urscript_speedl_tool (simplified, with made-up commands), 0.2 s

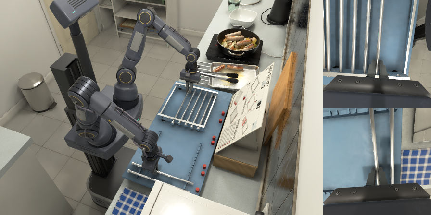R -79 1083 627, 6 100 -2, -37 0 -93, 9. L 110 1066 1138, -8 98 -19, -92 0 39, 9. Base. Camera 1164, -3 73 69, 100 5 0

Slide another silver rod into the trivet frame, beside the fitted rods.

right: speedl(in_tool([0.006, -0.004, -0.101, 0.00, -0.01, -0.04]), a=5)
right: rq_move(255)
left: speedl(in_tool([-0.041, 0.000, -0.009, 0.02, 0.00, 0.00]), a=5)
left: rq_move(255)
set_base([0.000, 0.000, 0.00])
